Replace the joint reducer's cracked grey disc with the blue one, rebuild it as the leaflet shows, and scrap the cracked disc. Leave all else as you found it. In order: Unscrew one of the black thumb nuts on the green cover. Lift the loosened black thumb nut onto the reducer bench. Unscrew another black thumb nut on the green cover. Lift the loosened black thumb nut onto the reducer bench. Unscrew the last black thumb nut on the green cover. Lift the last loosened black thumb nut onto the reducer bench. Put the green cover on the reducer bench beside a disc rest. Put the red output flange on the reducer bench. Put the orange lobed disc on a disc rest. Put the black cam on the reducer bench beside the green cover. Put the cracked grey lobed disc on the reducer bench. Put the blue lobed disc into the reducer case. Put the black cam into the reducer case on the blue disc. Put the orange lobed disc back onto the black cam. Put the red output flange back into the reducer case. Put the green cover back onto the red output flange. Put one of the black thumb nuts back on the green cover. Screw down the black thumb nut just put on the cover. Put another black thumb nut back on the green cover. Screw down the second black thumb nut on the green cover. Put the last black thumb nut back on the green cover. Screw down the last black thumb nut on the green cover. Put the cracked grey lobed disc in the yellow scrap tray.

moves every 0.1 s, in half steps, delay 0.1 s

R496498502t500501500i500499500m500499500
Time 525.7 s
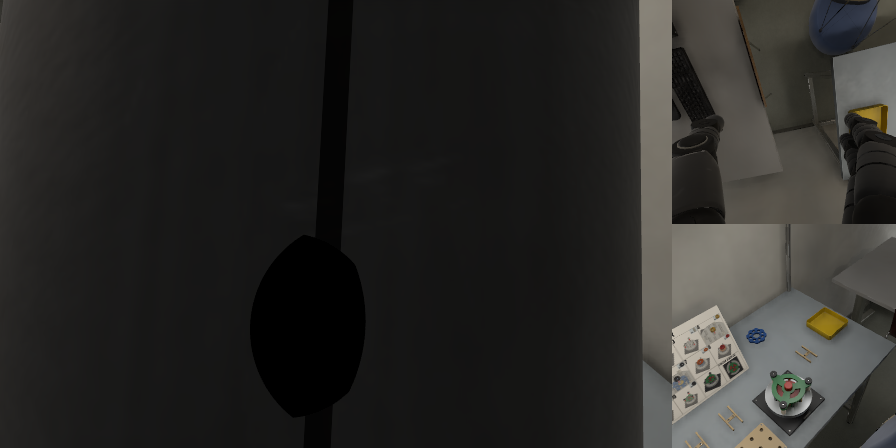C525 R496522269501600500497500600152t500408677i515590678m485590678e386445253

R496504500500518500500t500509500i500491500m500491500e498502496
R494514497500546500500t500512500i500488500m500488500e495504494
R490524494500566500500t500511500i500489500m500489500e492506489
R487532493498574501500t500509499i500490499m500490499e497518472
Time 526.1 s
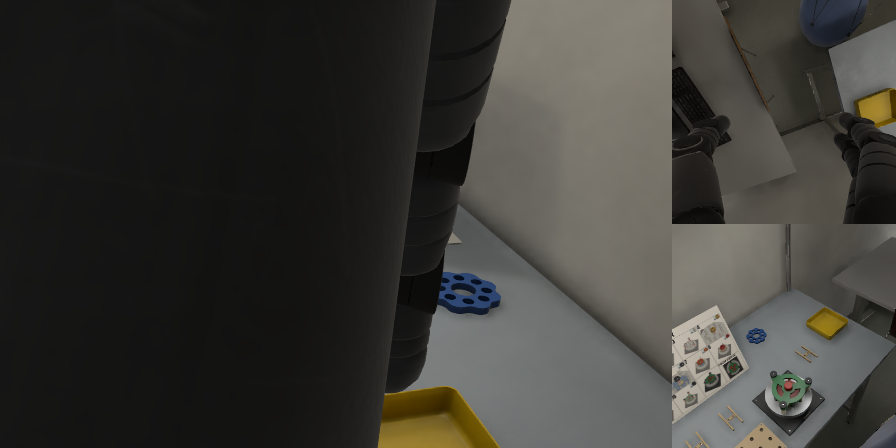C525 R496526268500600500527500596136t500420677i515578679m485578679e384445252

R486534491498580501500t500507500i500489500m500489500e503530453
R490536489500584500500t500506500i500489500m500489500e504536448
R488536490500586500500t500506500i500489500m500489500e504538448
R487534493500588500500t500507500i500489500m500489500
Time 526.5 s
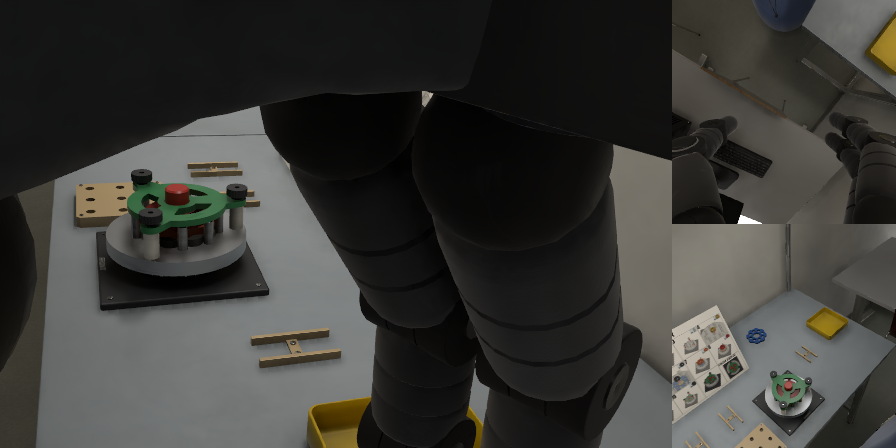C525 R493534265500600500579500561115t500428677i515566678m485566678e385452242

R487536493500588500500t500507500i500489500m500489500e498526465
R489536492500584500500t500508500i500489500m500489500e482498500
R487534493498576501500t500508500i500489500m500489500e483496502
R488534495499566498500t500509500i500488500m500488500e493516479
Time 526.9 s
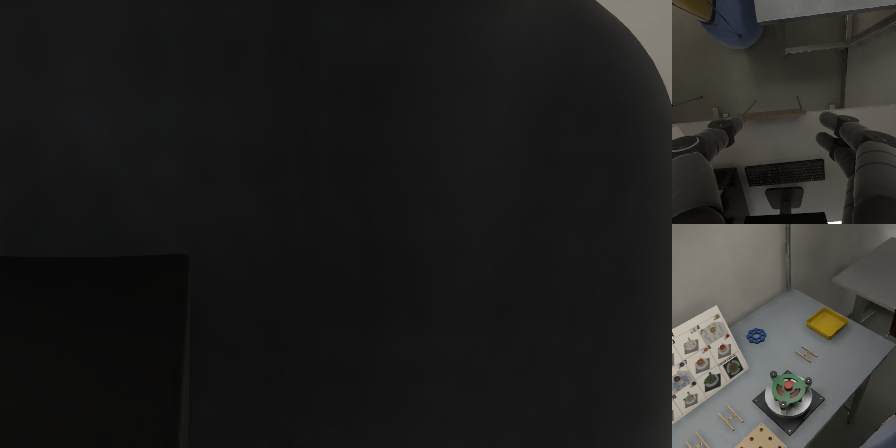C525 R491543263499600500600501501093t500437677i515552678m485552678e382453240

R492534493499552498500t500509500i500488500m500488500e494516480
R495524496500526500500t500509500i500488500m500488500e495502498
R496510502500506500500t500509500i500488500m500488500e496496505
R497504504t500511500i500488500m500488500e496500497
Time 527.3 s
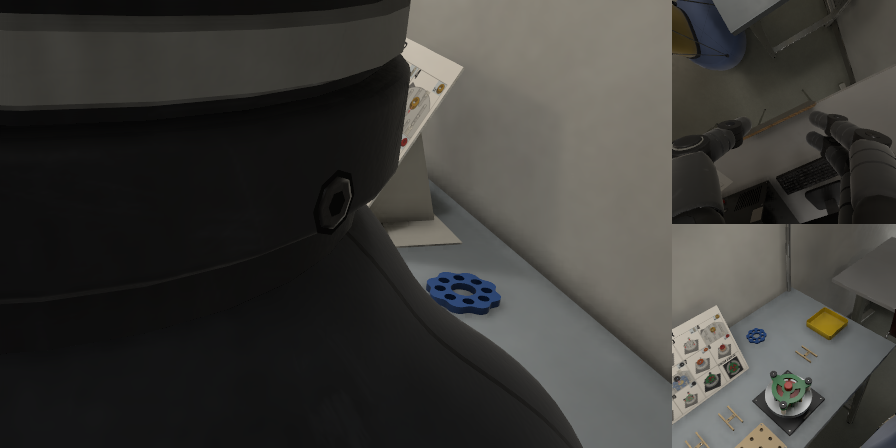C525 R491549262499600500597501477068t500448677i515539678m485539678e381454239

Rt500511500i500494500m500494500
Rt500512500i500494500m500494500
Rt500512500i500496500m500496500
Rt500512500
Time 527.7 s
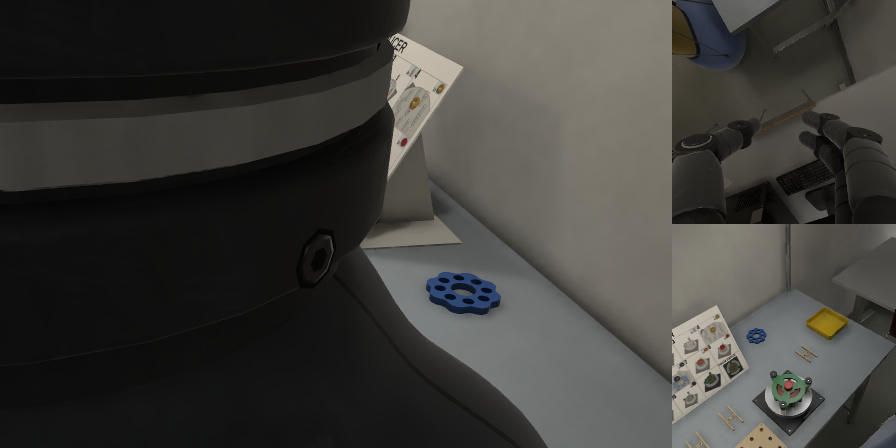C525 R491550262500600500597500478046t500462677i515530678m485530678e381454239

Rt500507498i500493498m500493498
Rt500503500i500499500m500499500
Rt500502500
R496496505
R496494505
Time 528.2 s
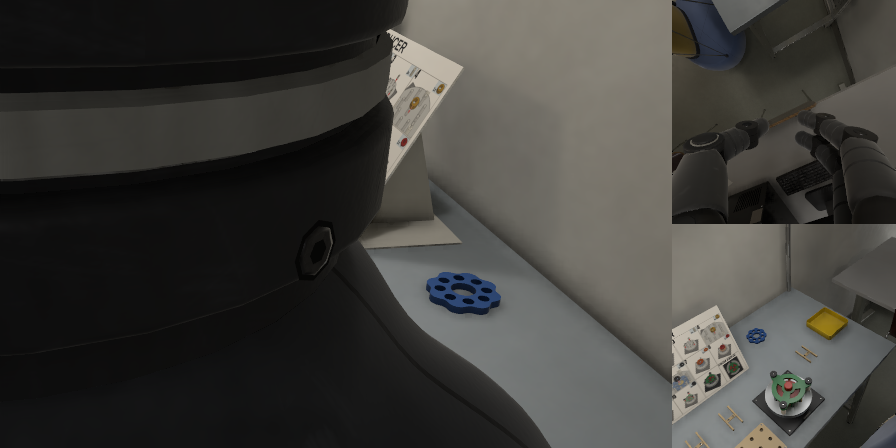C525 R490549262500600500598500478036t500469677i515527678m485527678e381454239

hold
hold
hold
B500501501
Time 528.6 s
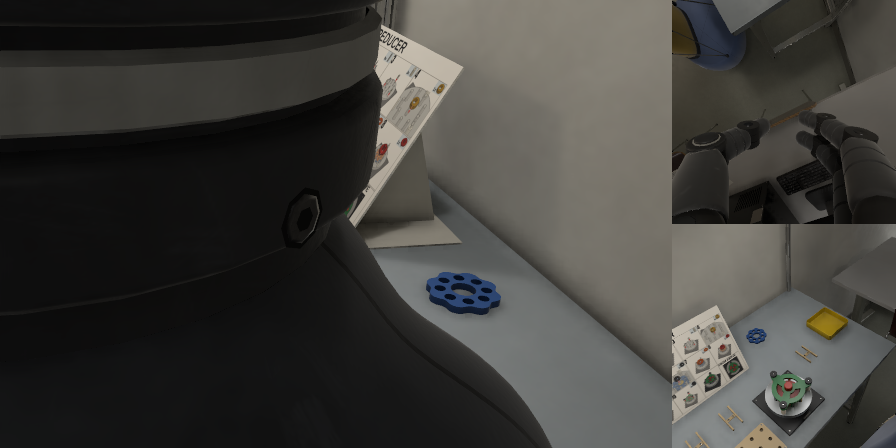C525 R490549262500600500598500478035t500470677i515528678m485528678e381454239

B499505504
B496513509
B494522516
B492530522
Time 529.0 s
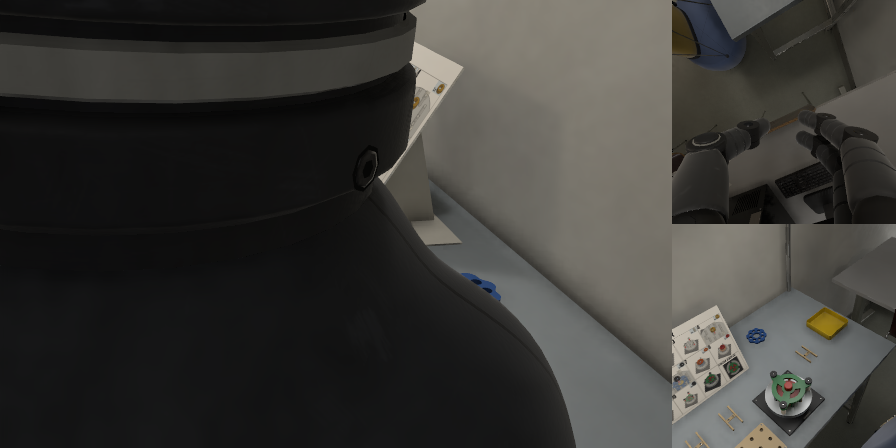C525 R492549272500600500598501481035t500470677i515528678m485528678e383453246

B490536527
B487543532
B485550536
B484555540
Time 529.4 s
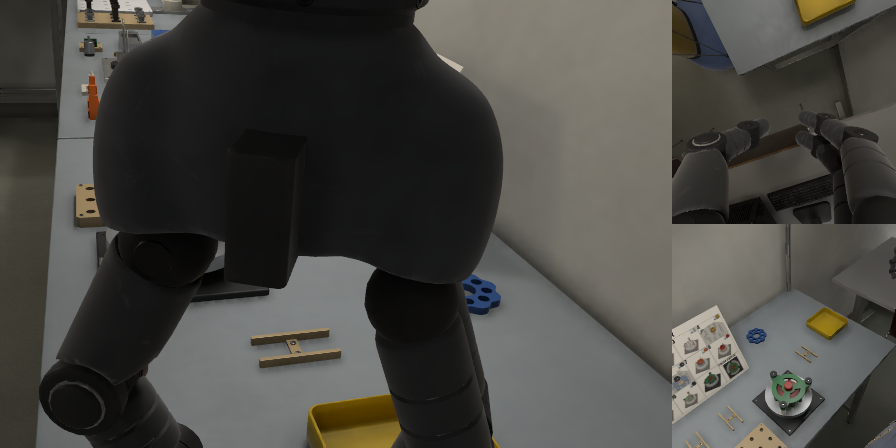C525 R496549305499600500600501490035t500470677i515528678m485528678e390453268

B483559544
B481562547
B480565548
B480566549
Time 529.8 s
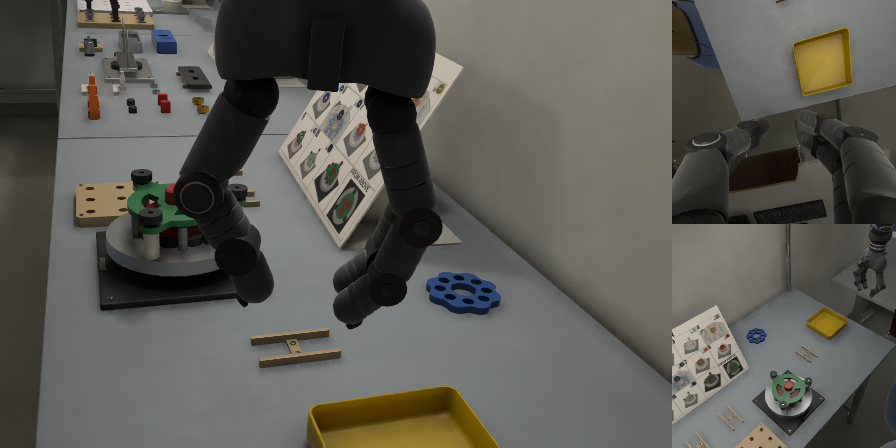C525 R496549353499600500600501504035t500470677i515528678m485528678e396453302

B480567549
B480566549
B481563547
B482560545
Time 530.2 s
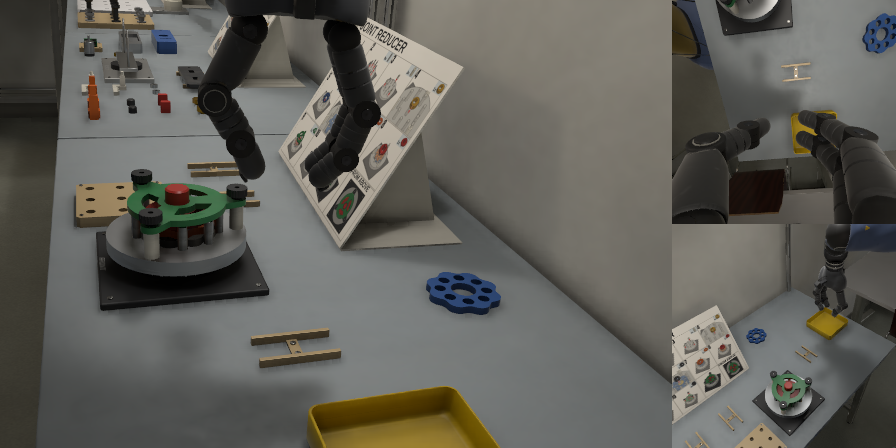C525 R488549403499600500598501519035t500470677i515528678m485528678e397453338

B483556542
B485551538
B487546534
B489539528
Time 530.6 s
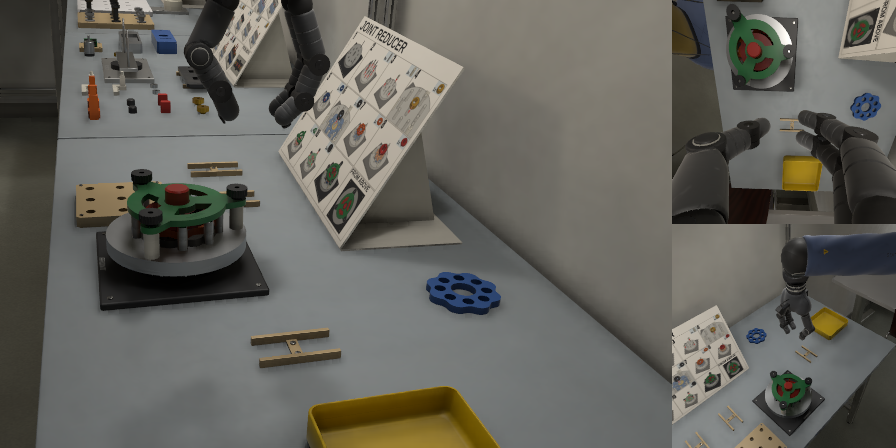C525 R477549442500600499595501531035t500470677i515528678m485528678e394454366

B491533523
B493525518
B495516512
B498507506
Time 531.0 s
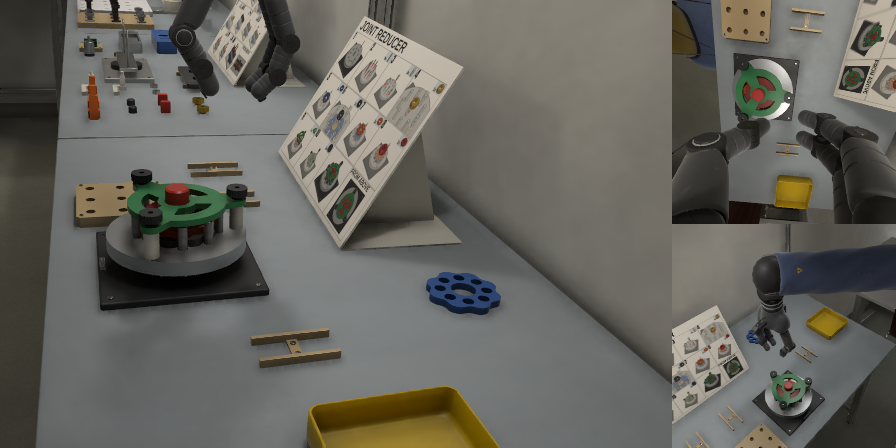C525 R469549461500600499593500536035t500470677i515528678m485528678e392454380

hold
hold
hold
hold
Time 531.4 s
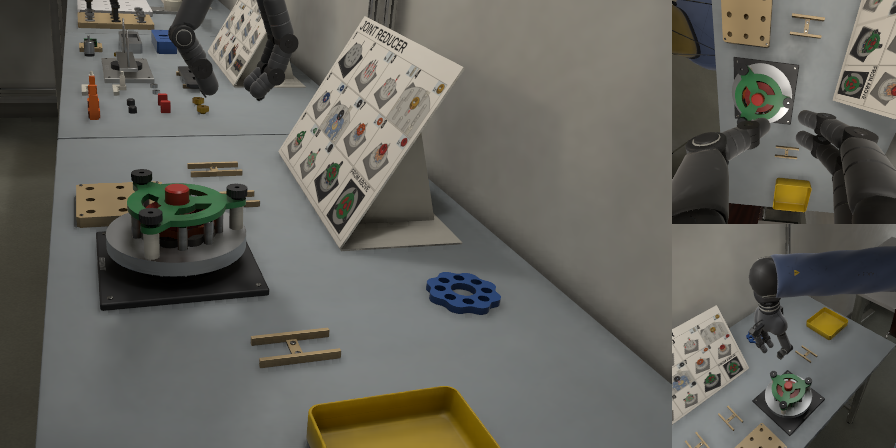C525 R470549461499600500593501536035t500470677i515528678m485528678e392454381

R496508502500496500500
R501526502500492500500
R504550503500490500500
R505568504500488500500
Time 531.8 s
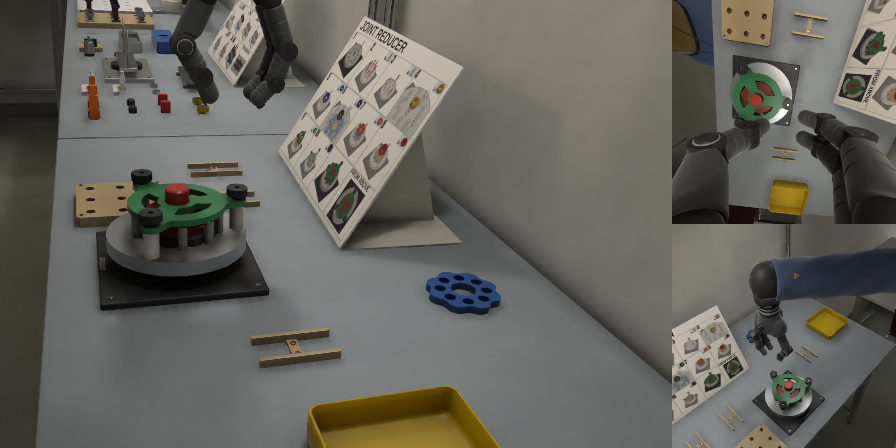C525 R470555462499600500591501541035t500470677i515528678m485528678e395456380

R505574504501488497500
R503568505501488497500
R502558504502490499500
R501546502500492500500
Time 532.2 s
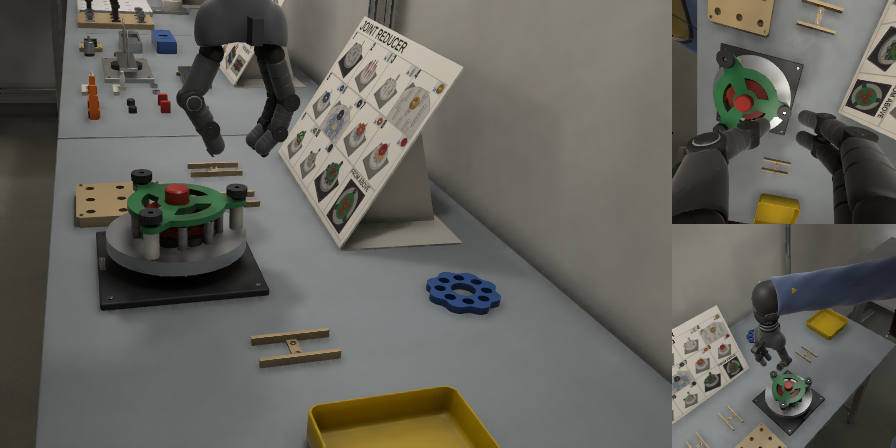C525 R472571462500600500587500549035t500470677i515528678m485528678e403462377

R498530501
R496514502
R496506500502500499500
R497502499
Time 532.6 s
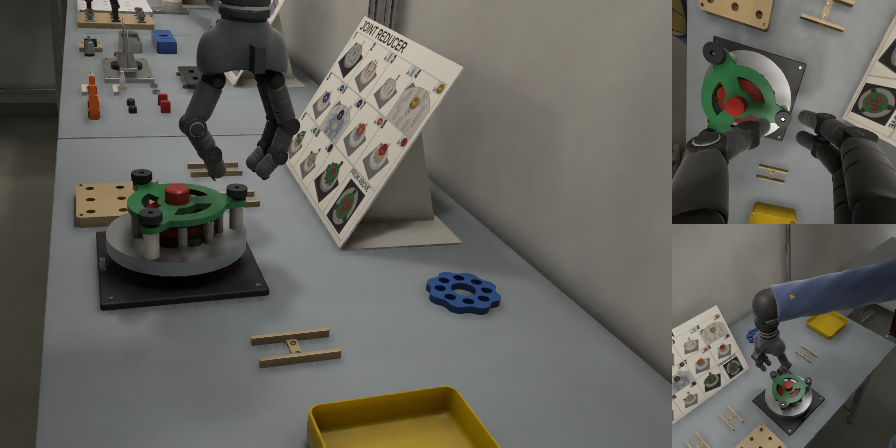C525 R472576463500600500586500550035t500470677i515528678m485528678e405465377

hold
R498498501
hold
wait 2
R493504499
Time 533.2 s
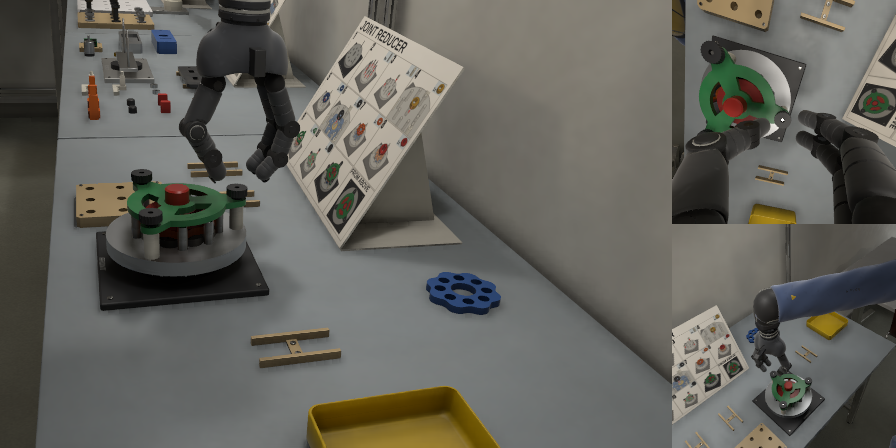C525 R472577463500600500586500550035t500470677i515528678m485528678e405465376

R490510498501500497500
R492512497
R495510498
R498512501
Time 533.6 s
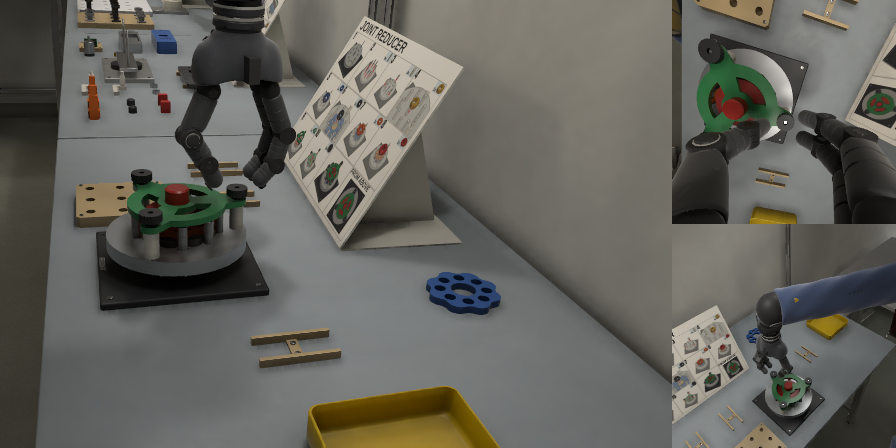C525 R471580462501600501586499550035t500470677i515528678m485528678e406467374

R498510501
R498506501
R496502500t500505500i500495500m500495500
R496500500
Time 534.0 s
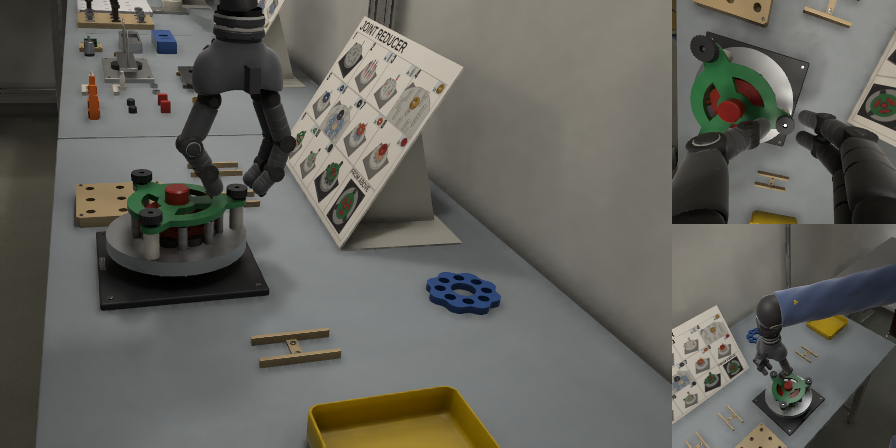C525 R471582462501600501586499550034t500471677i515527678m485527678e407468374

Rt500505500i500495500m500495500
Rt500505500i500494500m500494500
R498496501t500505500i500495500m500495500
Rt500505500i500494500m500494500
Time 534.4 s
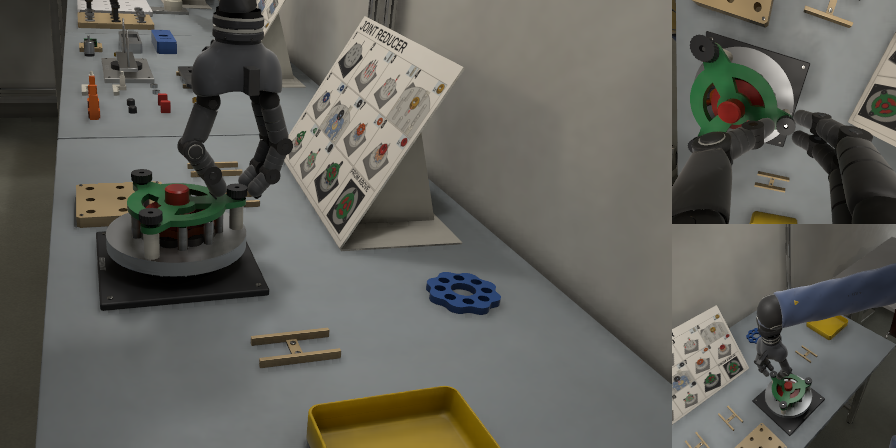C525 R471582462501600501586499550020t500478677i515520678m485520678e407468374

Rt500505500i500494500m500494500
Rt500501499i500499499m500498499
Rt500507497i500495497m500495497
Rt500513495i500491496m500491496
R496498502500492500500t500516493i500488495m500488495
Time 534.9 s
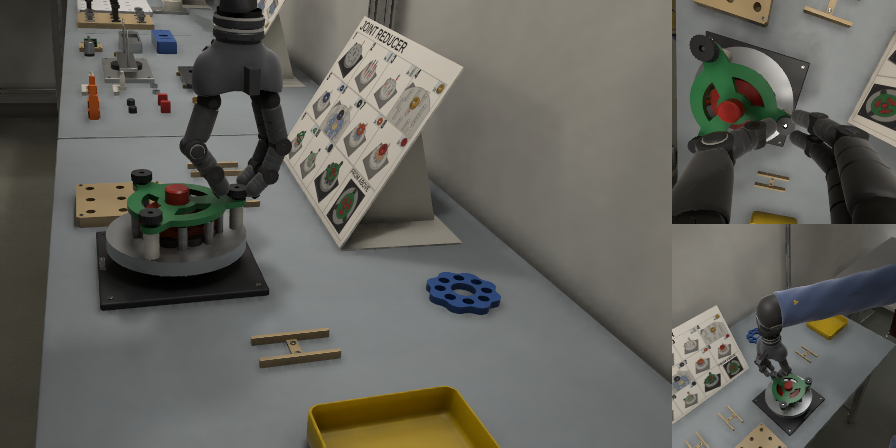C525 R471582462501600501586499550016t500480676i515518678m485518678e407468374

R498496501500460500500t500515494
R499496498500426500500i500488496m500488496e491486509
R500496500500410500500
R500496500500406500500
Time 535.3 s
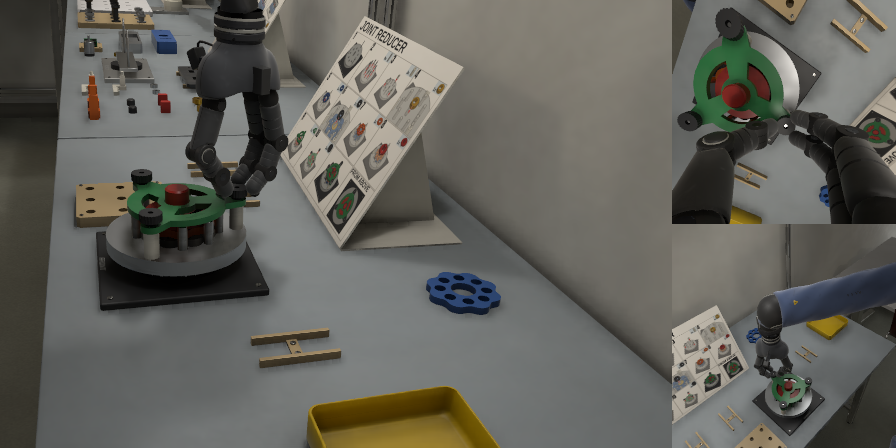C525 R471582462500600501554499584014t500481676i515517678m485517678e405465376

R500498500500406500500i500489496
R500498500502406499500
R500496500501406497500
R500498500501406497500e487480518
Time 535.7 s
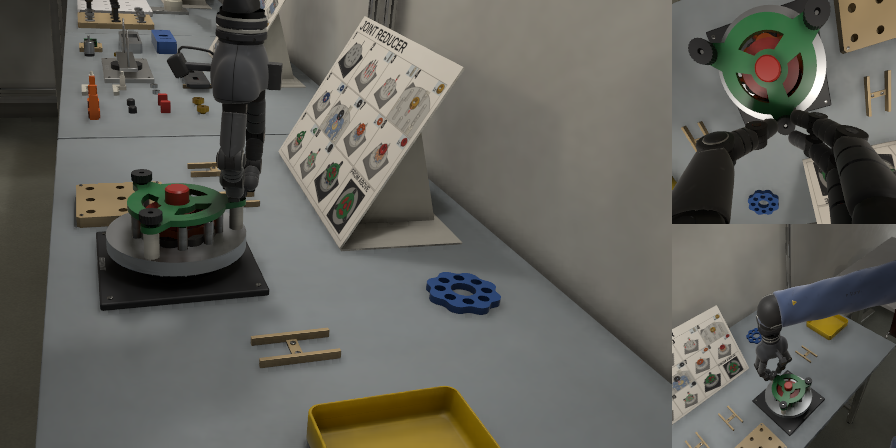C525 R472582462501600501485499599014t500481676i515517678m485517678e402461379

R501498502500406500500
R501496502500406500500
R501498502500404500500
R499498503501402497500
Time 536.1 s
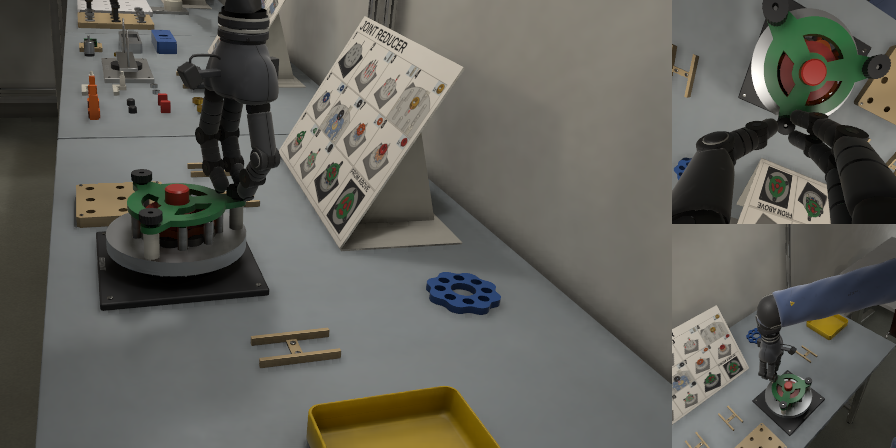C525 R472582462500600501423500564014t500481676i515518678m485517678e399456384

R499498503501402497500
R499498503500404500500e488480524
R499498503500402500500
R497498504502404499500
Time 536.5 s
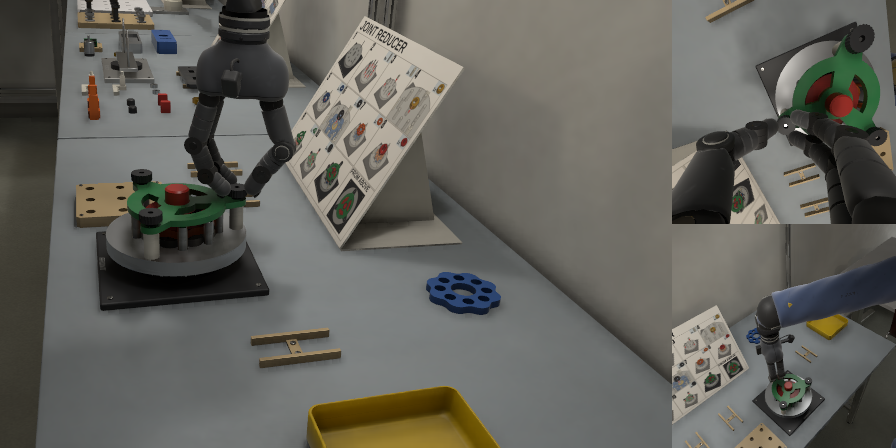C525 R472582462500600501400500494014t500481676i515518678m485517678e396451390

R497498504502402499500
R497498504499402498500
R497498504499404498500
R497498504502406499500e500498504
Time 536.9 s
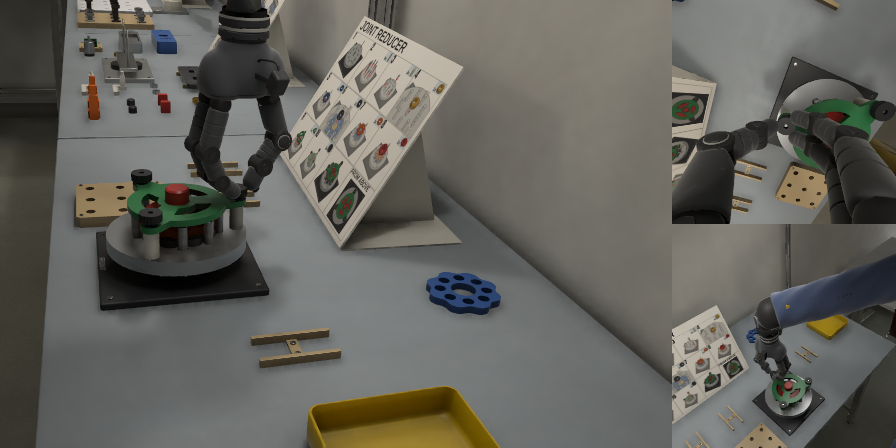C525 R472582463500600500430500428014t500481676i515518678m485517678e393447396

R496498502502406499500e505506493
R496500502502406499500e506506495
R495498503500408500500e505504497
R496498502500408500500e507504496
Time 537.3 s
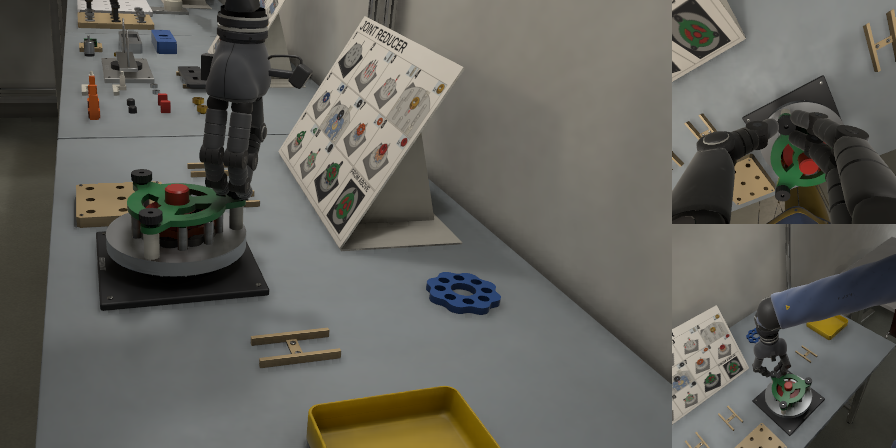C525 R472582463500600500495500400014t500482676i515518678m485518678e392447395

R496500500500406500500e506504495
R496498500502406499500e504504495
R496500500502408499500e504506495
R496500500500406500500e504506495
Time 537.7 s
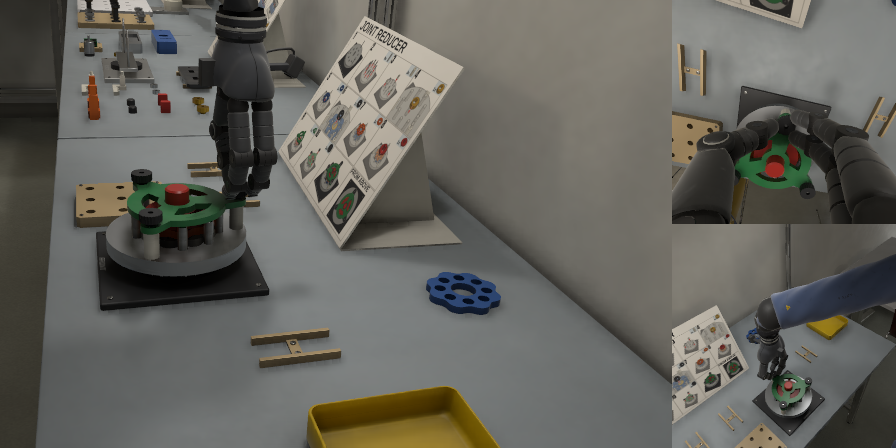C525 R471582463501600501561500421014t500482676i515518678m485518678e392446395

R496498500500406500500e505506497
R496500500500430500500t500507498i500494498m500494498e509508491
R498500501500468500500t500499500i500499500m500499500e516514483
Rt500498500i500501500m500501500
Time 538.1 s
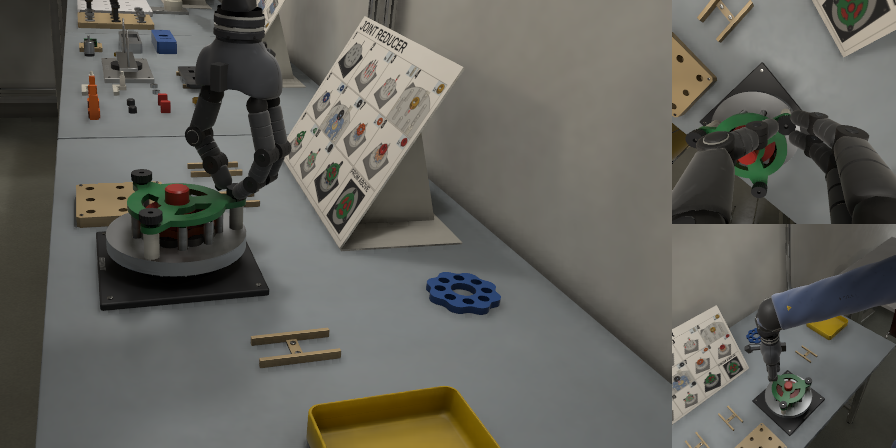C525 R471582463501600500592500461015t500481676i515518678m485518678e393448393

Rt500498500i500503500m500503500
R496498502t500497500i500504500m500504500
Ri500504500m500504500
Ri500503500m500503500
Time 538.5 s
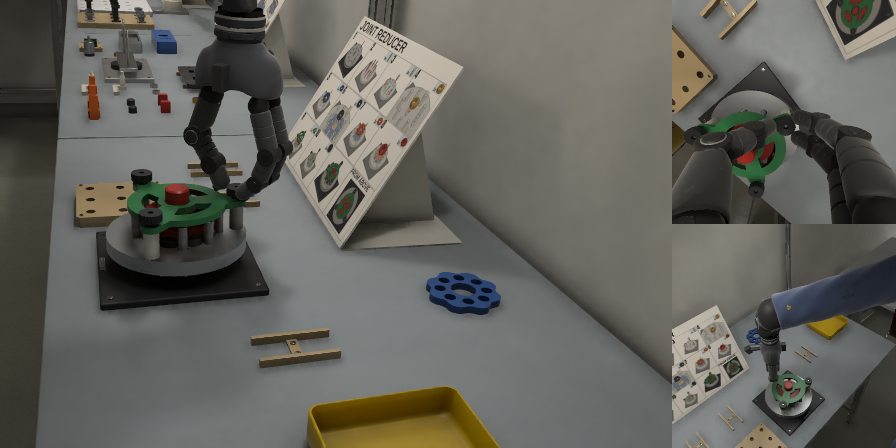C525 R471582463500600500592500461023t500477676i515522678m485522678e393448393

Rm500503500
R496496502500508500500t500499500m500502500
R498498501500542500500i500501500m500501500
R498498501500578500500t500498500
R500498500500594500500
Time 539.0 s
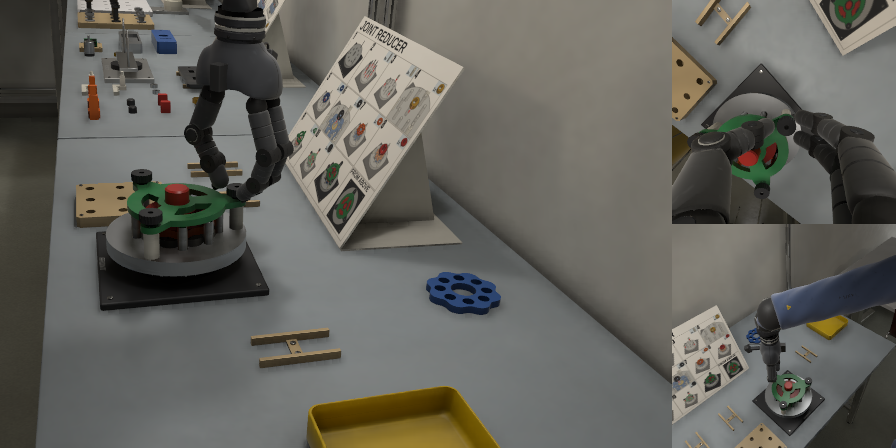C525 R471582463500600500581500442026t500476676i515524678m485524678e395450390

R499496503499598498500t500499500
R499498503499598498500
R498498501500598500500
R500498500500596500500
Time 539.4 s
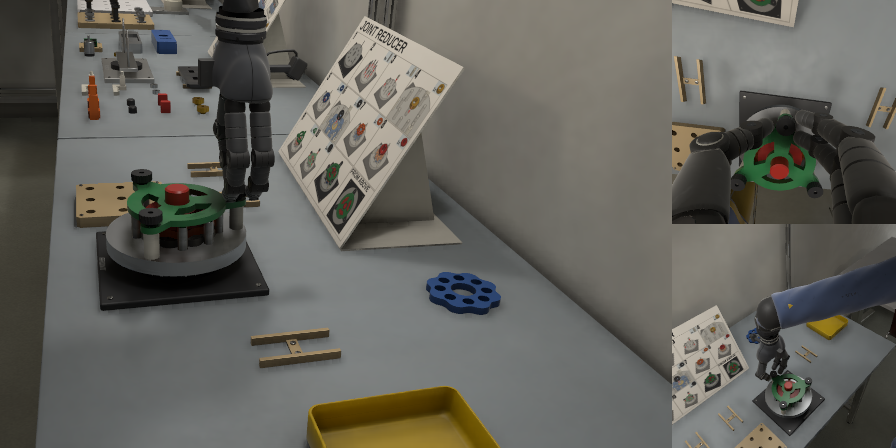C525 R472582463501600501520501402027t500474676i515524678m485524678e399455385

R500496500500596500500
R498496501500598500500
R500498500498598501500
R500498500498598501500
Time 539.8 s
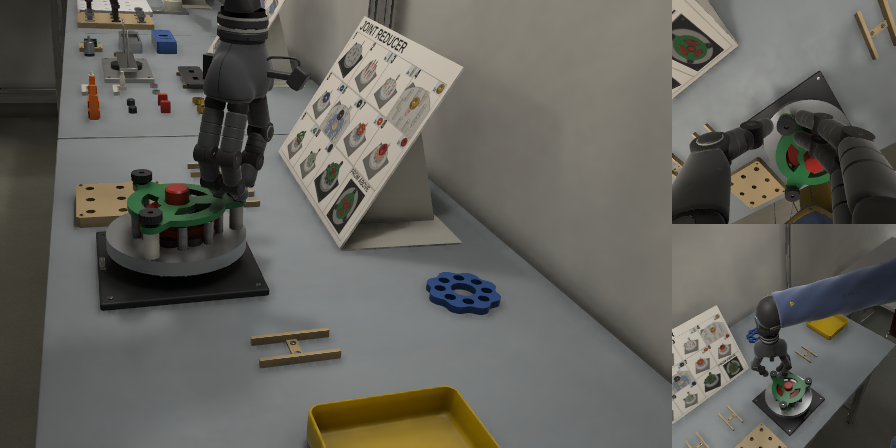C525 R472582463501600501448501415027t500474676i515524678m485524678e402460381

R499498498500598500500
R497496499500596500500
R497496499500596500500
R497496499500598500500
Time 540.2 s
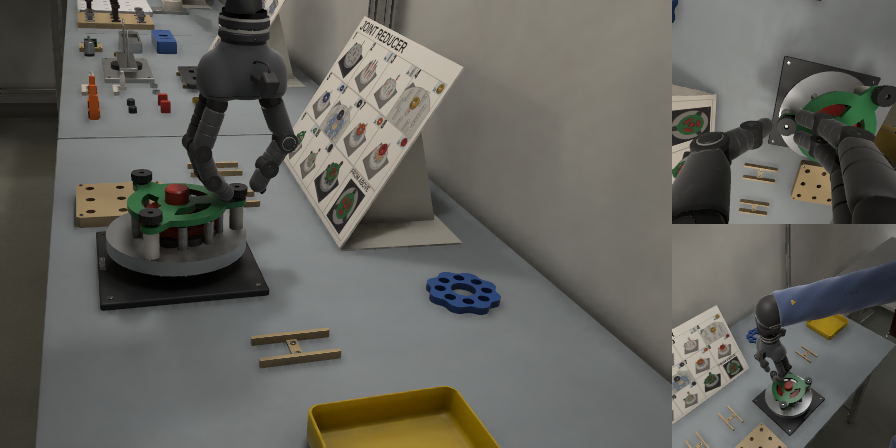C525 R472582462500600501404501473027t500474676i515524678m485524678e405465377

R497496499500596500500
R498498496498594501500
R497498499498592501500
R496496500500592500500
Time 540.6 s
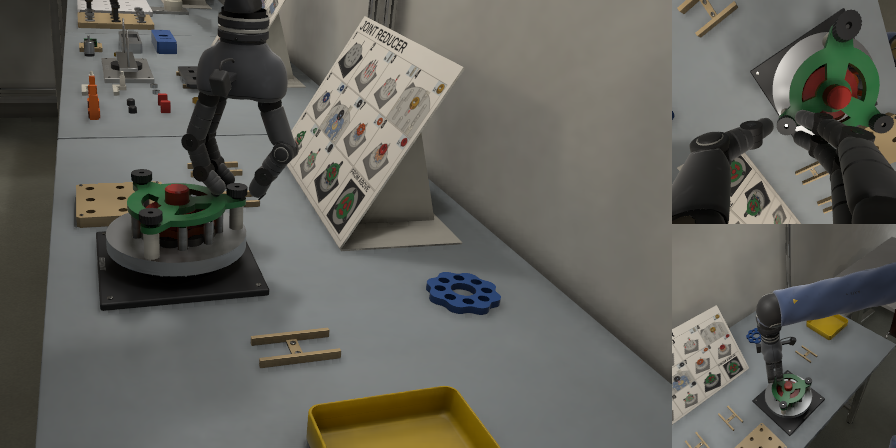C525 R472582462501600501410500544027t500474676i515524678m485524678e408469374

R495496498500594500500
R495498498500594500500
R496498500500592500500
R496498500500592500500
